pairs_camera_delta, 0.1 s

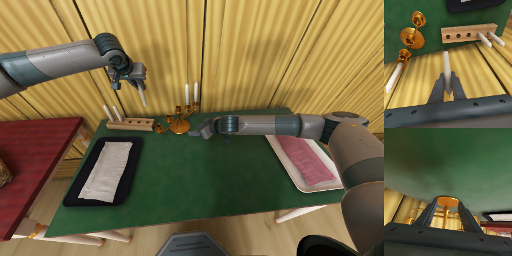R 14 11 783, -55 9 83, -68 53 -50, 60. L -247 -198 679, 0 14 99, -100 0 -1, 18. Base. Camera 638, 0 -68 -73

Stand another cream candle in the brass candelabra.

R: position x=+0 y=+0 z=+0 rotation rx=+0.0 ry=+0.0 rz=+0.0 | L: position x=+64 y=-7 z=-17 rotation rx=-0.1 ry=+2.5 rz=+2.7 grip=-9 | base forward=+0 left=+0 turn_left=+0.0
